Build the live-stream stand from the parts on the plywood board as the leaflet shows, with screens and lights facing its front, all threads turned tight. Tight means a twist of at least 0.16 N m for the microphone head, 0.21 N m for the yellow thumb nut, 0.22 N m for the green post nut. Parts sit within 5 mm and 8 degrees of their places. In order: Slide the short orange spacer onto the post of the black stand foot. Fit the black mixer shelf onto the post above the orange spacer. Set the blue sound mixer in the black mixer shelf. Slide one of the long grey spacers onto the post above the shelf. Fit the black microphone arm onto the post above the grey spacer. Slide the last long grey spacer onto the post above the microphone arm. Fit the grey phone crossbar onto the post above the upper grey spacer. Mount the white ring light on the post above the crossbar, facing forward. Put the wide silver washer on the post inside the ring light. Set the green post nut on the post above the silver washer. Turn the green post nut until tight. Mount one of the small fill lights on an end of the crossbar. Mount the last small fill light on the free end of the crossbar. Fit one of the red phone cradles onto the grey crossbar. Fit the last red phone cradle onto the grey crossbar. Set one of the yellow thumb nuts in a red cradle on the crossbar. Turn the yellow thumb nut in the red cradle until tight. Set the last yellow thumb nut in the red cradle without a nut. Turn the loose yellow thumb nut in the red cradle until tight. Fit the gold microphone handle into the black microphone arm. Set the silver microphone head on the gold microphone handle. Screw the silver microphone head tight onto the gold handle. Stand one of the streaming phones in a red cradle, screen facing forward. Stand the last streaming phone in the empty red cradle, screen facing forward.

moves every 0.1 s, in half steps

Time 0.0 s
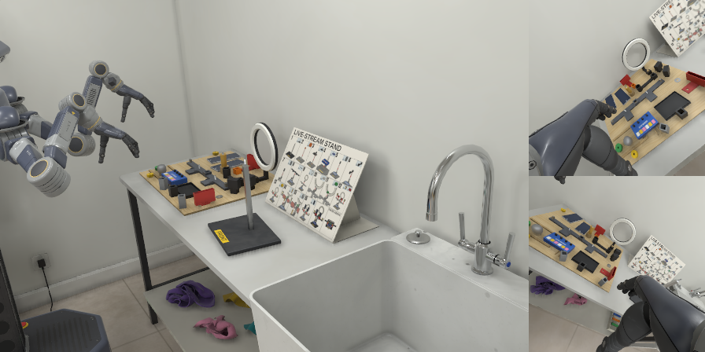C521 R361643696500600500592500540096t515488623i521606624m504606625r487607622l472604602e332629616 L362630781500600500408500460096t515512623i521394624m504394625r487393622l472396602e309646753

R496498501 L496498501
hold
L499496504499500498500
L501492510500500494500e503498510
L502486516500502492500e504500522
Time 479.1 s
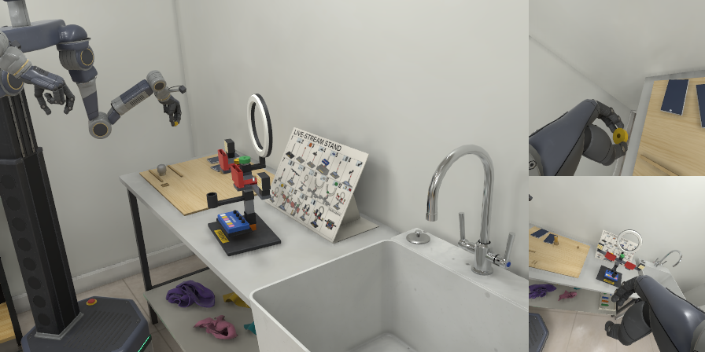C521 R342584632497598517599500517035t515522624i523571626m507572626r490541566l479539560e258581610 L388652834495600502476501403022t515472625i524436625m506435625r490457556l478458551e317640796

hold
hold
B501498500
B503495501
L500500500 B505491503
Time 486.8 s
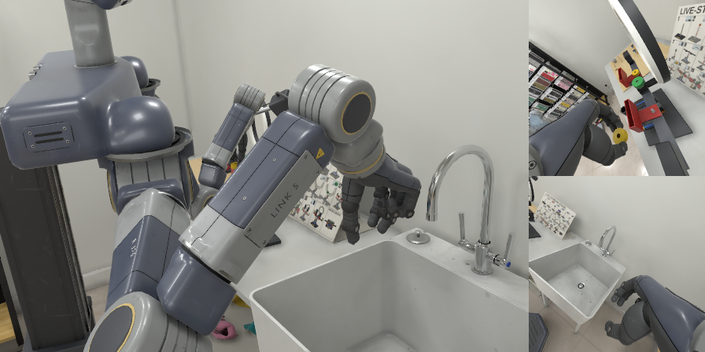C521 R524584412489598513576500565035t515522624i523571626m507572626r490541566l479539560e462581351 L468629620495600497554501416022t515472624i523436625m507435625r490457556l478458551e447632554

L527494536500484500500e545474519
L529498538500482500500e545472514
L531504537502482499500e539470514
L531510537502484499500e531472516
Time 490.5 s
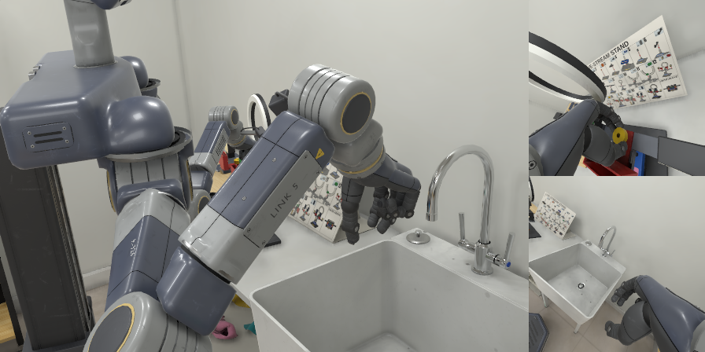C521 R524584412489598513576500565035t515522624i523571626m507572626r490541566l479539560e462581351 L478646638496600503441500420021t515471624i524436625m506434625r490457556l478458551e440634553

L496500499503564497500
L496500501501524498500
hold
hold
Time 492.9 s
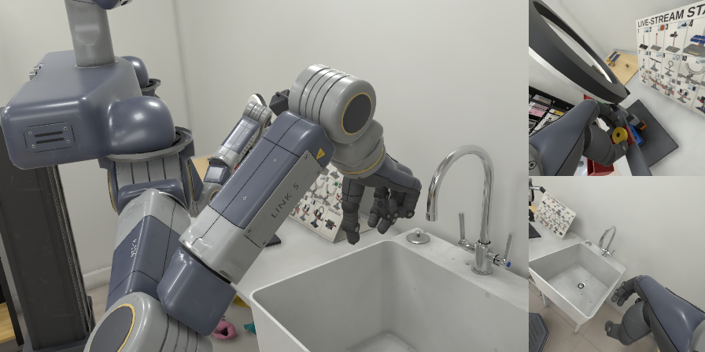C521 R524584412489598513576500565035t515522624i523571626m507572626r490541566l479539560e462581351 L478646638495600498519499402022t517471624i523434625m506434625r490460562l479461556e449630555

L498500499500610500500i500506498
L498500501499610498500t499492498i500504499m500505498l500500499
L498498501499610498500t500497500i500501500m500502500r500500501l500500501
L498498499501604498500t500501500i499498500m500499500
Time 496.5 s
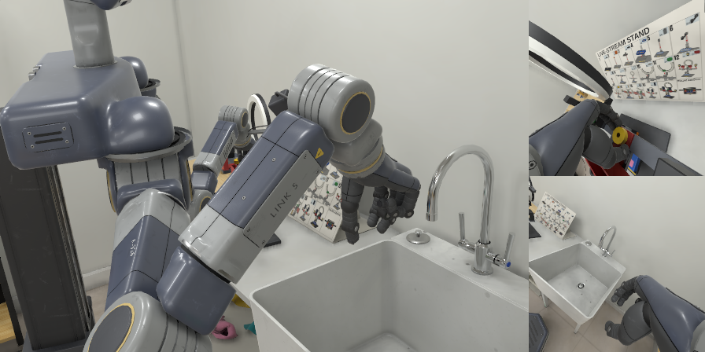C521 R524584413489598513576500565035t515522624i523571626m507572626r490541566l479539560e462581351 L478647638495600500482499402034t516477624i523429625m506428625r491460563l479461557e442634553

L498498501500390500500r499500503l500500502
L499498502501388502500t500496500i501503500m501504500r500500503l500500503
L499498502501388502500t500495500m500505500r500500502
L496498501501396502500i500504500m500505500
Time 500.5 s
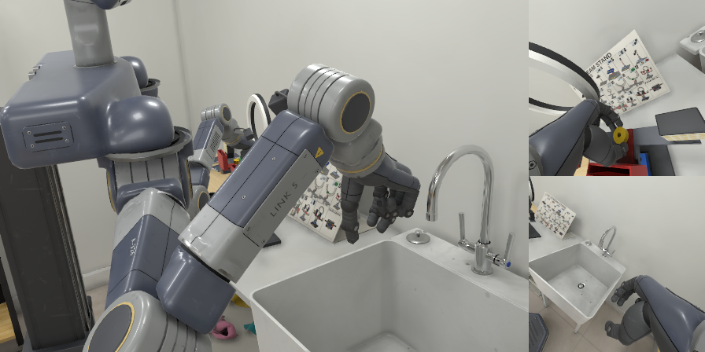C521 R524584413489598513576500565035t515522624i523571626m507572626r490541566l479539560e462581351 L478646638496600504427500432026t516474624i524432625m506433625r491460561l479460555e440633557

L499498498500504500500t500503500m500496500
Lt500503500i500499500r500500501
Li500499500m500498500r500500502l500500502
L498500499500492500500
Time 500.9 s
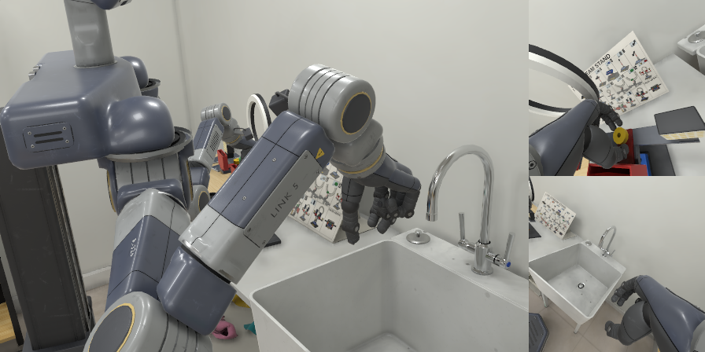C521 R524584413489598513576500565035t515522624i523571626m507572626r490541566l479539560e462581351 L478646638496600504427500432032t515477624i524429625m506430625r491460562l478460556e440633557

L498502501500454500500t500501500r500500502
L500502500498412501500
L500500500500394500500r500500502l500500501
L500498500502390499500t500501500l500500502
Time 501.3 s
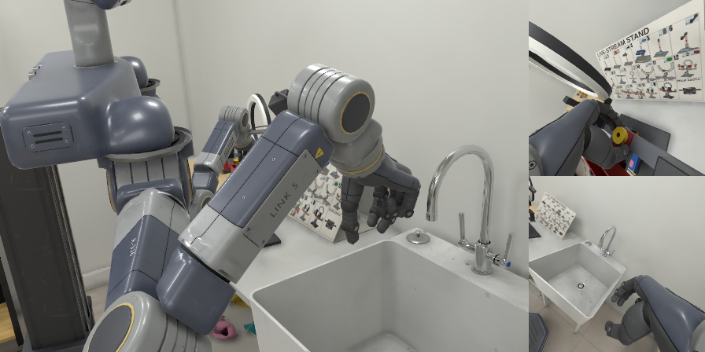C521 R524584413489598513576500565035t515522624i523571626m507572626r490541566l479539560e462581351 L479647638495600500482499402034t515477624i524429625m506429625r491460564l478460557e443634552

L498498501500388500500l501501502
L497498503501388502500t500496500i500503500m500503500r499499502l501501502e553468527
L497498503501388502500i500504500m500504500
L497498503501396502500t500495500
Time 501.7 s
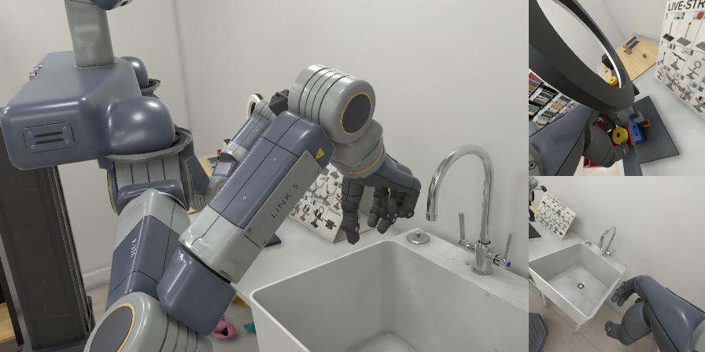C521 R524584413489598513576500565035t515522624i523571626m507572626r490541566l479539560e462581351 L479647638497600497561499421028t516474624i524432625m506432625r490460566l479461560e454627557

L498498501501438502500t500496500i500504500m500504500
Lt499500500i500499500m500499500
Lt500496499i500501500m500501500r500500499l500500499
L496498499500508500500t501493498i500502499m500502499r500500497l500500497
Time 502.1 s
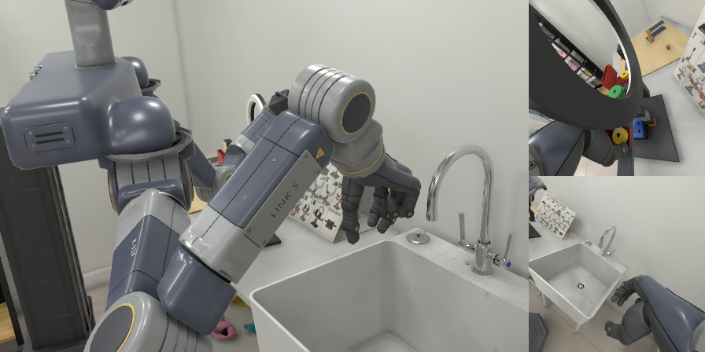C521 R524584412489598513576500565035t515522624i523571626m507572626r490541566l479539560e462581351 L479647638497600497574500432025t515473624i524433625m506433625r490460566l479461559e459623560

L496498499500546500500l501500497
L498500501500586500500t500493498i500503499m500503499r500500497
L498498501500604500500t500492498i499504499m500503499r500500497l501499497
L498498499500608500500t500490498
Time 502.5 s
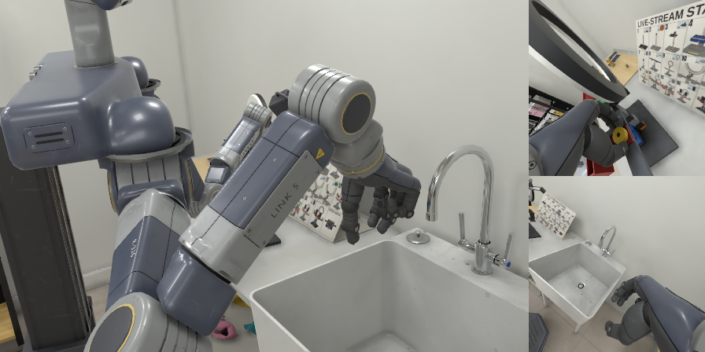C521 R524584412489598513576500565035t515522624i523571626m507572626r490541566l479539560e462581350 L479647638495600499519500402023t516472624i524433625m506434624r490460562l479461556e450630554

L498498499499610498500t500489497i499505499m500504499r500500497
L498498501499610498500t500492498i500504499l500500499
L498498501499610498500t500498500i500502500m500501500r500500501l500501500
L498498501501602498500t500501500i500499500m500499500l500500501
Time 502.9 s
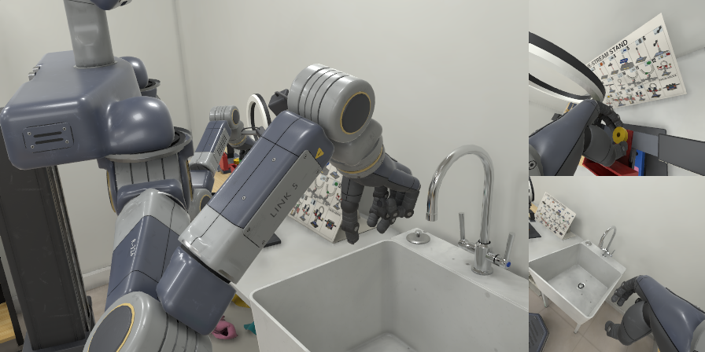C521 R524584413489598513576500565035t515522624i523571626m507572626r490541566l478539560e462581351 L478647638495600502440499420024t516472624i524433625m506434625r490460561l479461554e442634554

L498498501501562498500t500502500i500498500m500497500
L498498499499512498500t500503500i500497500m500496500
L499500498500456500500
L499500498500414500500i500499500
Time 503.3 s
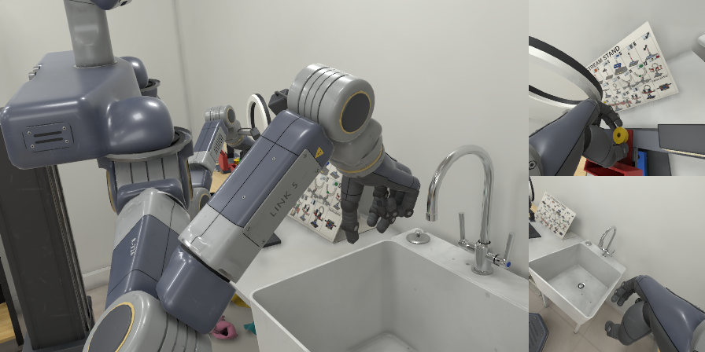C521 R524584413489598513576500565035t515522624i523571626m507572626r490541566l478539560e462581351 L478647638496600502445500416030t516475624i524430625m506430625r490460562l479460555e441633555

L499498498500396500500t499502500i500499500m500499500r500500502l500500502e522500482
L498500501500390500500t499502500m500499500l500501502
L499500502500388500500t499502500i500499500r500500502l501501503
L499500502501388502500t499496500i500503500m500503500r500500503l501500503
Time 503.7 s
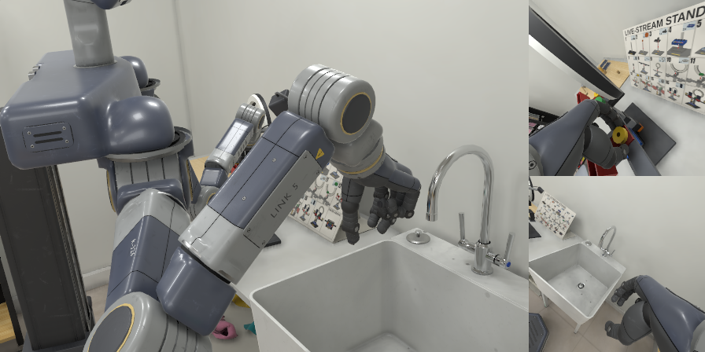C521 R524584412489598513576500565035t515522624i523571626m507572626r490541566l479539560e462581351 L479647638496600498524499403033t515477624i524429625m506429625r490460564l479461558e448632553

L497498503501388502500
L498498501501396502500m500504500l500500501
L498496501501436502500t500501500i500503500m500504500
Lt501500500i500499500m500499500
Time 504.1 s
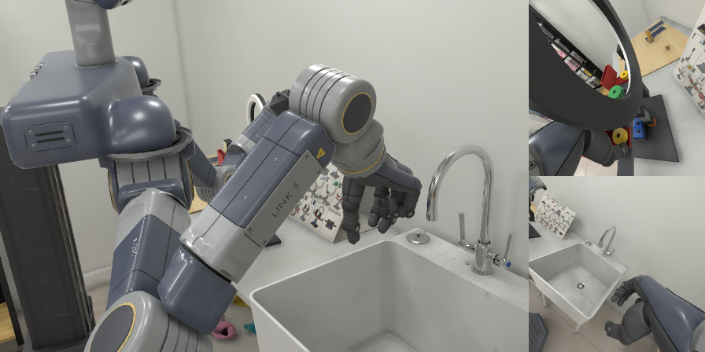C521 R524584413489598513576500565035t515522624i523571626m507572626r490541566l479539560e462581351 L479647638497600497575500433026t514474624i524433625m506433625r490460566l479461560e460622560

L496498499t501495499i500501500m500501500r500500499l500500499
L498498499500510500500t501491498i500502499m500502499r500500497l501500497
L498500499500548500500
L498500499500586500500r500500497
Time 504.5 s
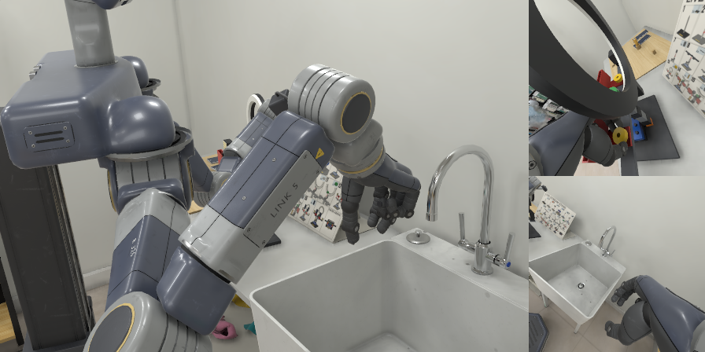C521 R524584412489598513576500565035t515522624i523571626m507572626r490541566l478539560e462581351 L479647638496600497556500417024t516472624i524433625m506433625r490460563l479461557e457625558

L498500499500604500500t500492498i499503500m500503499r500500497l501500497
L498500499500608500500t500491498i499504500m500504499
L498500501499610498500t500490497i499505499r500500497e445526490
L498500501499610498500t500492498i500504499l500500499
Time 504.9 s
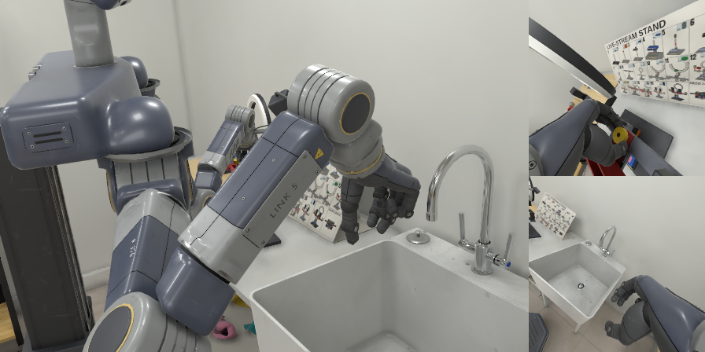C521 R524584412489598513576500565035t515522624i523571626m507572626r490541566l479539560e462581351 L478647638495600500477499403023t516471624i523433625m506434625r490460560l480461554e445633552

L498500499500610500500t500497500i500501500m500501500r500500501l500500501
L498498501499602498500t500501500i500499500m500499500
L498498501499564498500t500502500i500497500m500497500
Lt500503500i500496500m500496500
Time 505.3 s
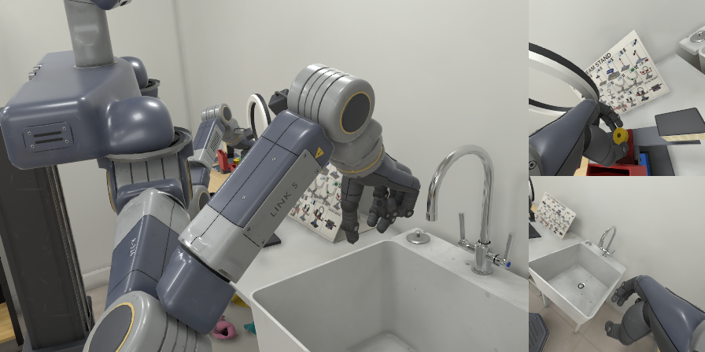C521 R524584413489598513576500565035t515522624i523571626m507572626r490541566l479539560e462581351 L478647638496600503427500432027t516474624i524431625m506432625r490460562l479461555e440633557

L498498499500504500500i500497500
Li500499500
hold
L498500501500492500500
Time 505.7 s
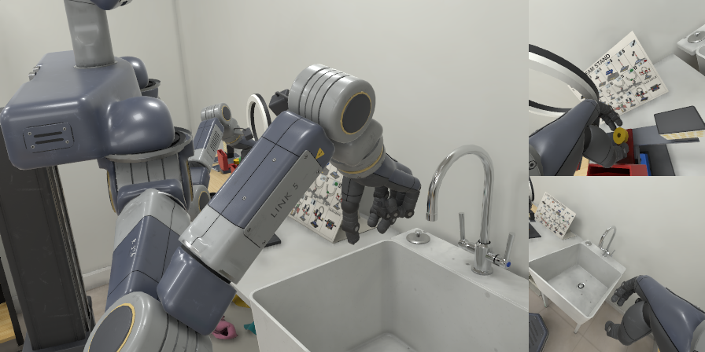C521 R524584413489598513576500565035t515522624i523571626m507572626r490541566l479539560e462581351 L478646638496600503427500432031t516475624i524429625m506430625r490460562l479461556e440633557

L498502501500452500500
L500502500500412500500
L500500500500394500500t499502500r500500502l500500502
L500498500500390500500i500499500m500499500
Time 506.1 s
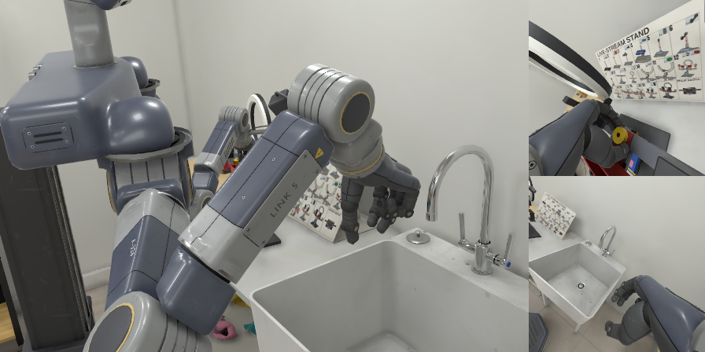C521 R524584412489598513576500565035t515522624i523571626m507572626r490541566l479539560e462581351 L479647638495600500482499402032t516476624i524429625m506429625r491460563l479461556e443634553

L498498501501388502500t499502500r500500502
L499498502501388502500t499496500i500503500m500504500r500499503l500500503
L497498503502390501500i500504500
L496498501502398501500t500495500
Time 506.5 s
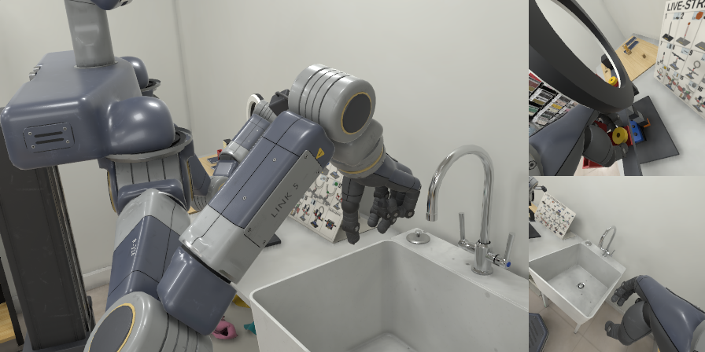C521 R524584413489598513576500565035t515522624i523571626m507572626r490541566l479539560e462581351 L479647638497600497561500421027t514474624i524432625m506432625r491460566l479461560e455627556

L498498501501436502500t500501500i500504500m500504500
Lt501497499i500501500m500501500
Lt501492498i499502499m500503499r500500498l500500498
L496498499500510500500t502486497i499504499m500505498r500500497l501500497
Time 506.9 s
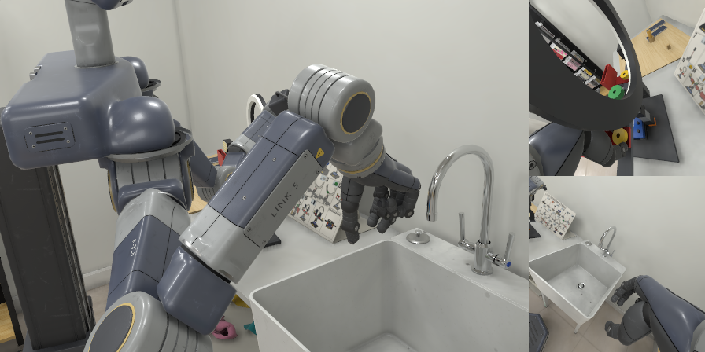C521 R524584413489598513576500565035t515522624i523571626m507572626r490541566l478539560e462581351 L479647638497600496574500433024t515472624i523434625m506433625r491460565l479461559e460622559

L498498499500546500500t501487497i499505499m500506498
L498498499500586500500t501487497i500506499m500507498r499500497l501499497
L498498499499604498500t500487497r499500497e436546470
L498498499499608498500t499487497l500500498
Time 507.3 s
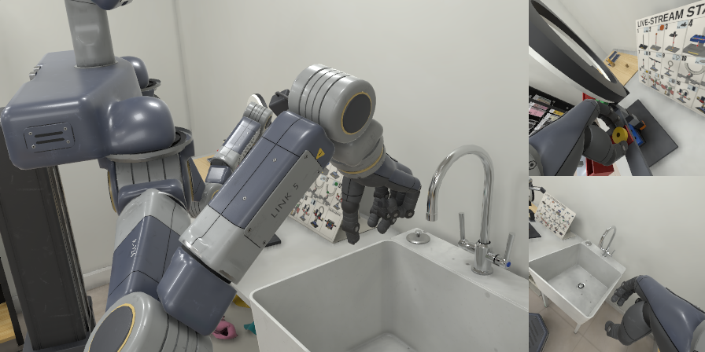C521 R524584412489598513576500565035t515522624i523571626m507572626r490541566l479539560e462581351 L479647638495600498519499402022t516471624i524434625m506434625r490460561l479460555e451630554

L498500501500610500500r500500497l500500498
L498500501500610500500t499491497i499504499m500506498
L498498501499610498500t500497499i500501499m500502499r500499500l500499500
L498498501501602498500t500501500i500499500m500499500r500500502l500500501
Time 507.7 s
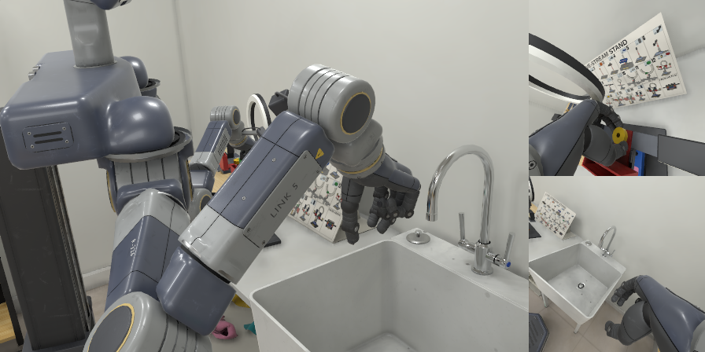C521 R524584413489598513576500565035t515522624i523571626m507572626r490541566l479539560e462581351 L479647638495600502440499420023t517472624i524434625m506434625r490459560l479460554e442633554

L498498501501562498500t500502500i500497500m500497500
L496498501499512498500t499502500i500496500m500496500
L498500501499456498500t499503500i500495500m500495500
L498500501499414498500t499503500i500497500
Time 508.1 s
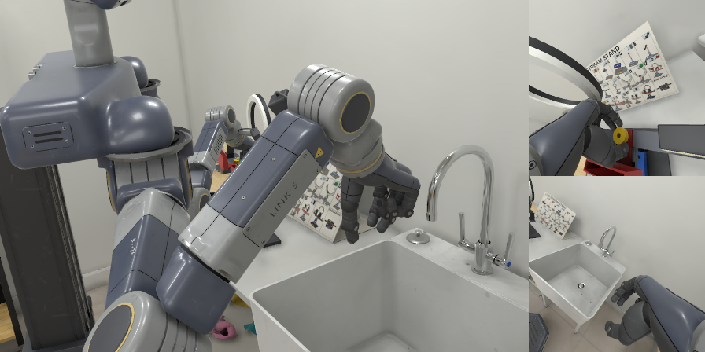C521 R524584413489598513576500565035t515522624i523571626m507572626r490541566l479539560e462581351 L479647638496600502445500416031t517475624i524430625m506429625r490460561l478460555e441633555

L499500498500396500500t500503500l501500501
L500500500500390500500t499502500r500500502l500500502
L501498502500388500500l501501502
L499498502498388501500t499495500i500502501m500504500r500500504l500501504
